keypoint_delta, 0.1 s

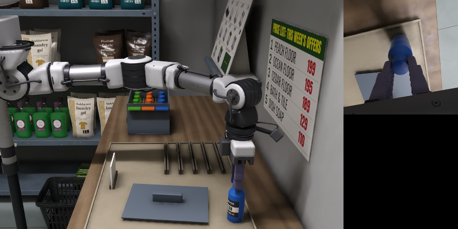R 163 465 800, 0 100 0, 3 0 -100, 23. Base. Camera 587, 0 34 94, 100 -1 0

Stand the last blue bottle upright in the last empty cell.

R500492500501500477499500523 B500500500
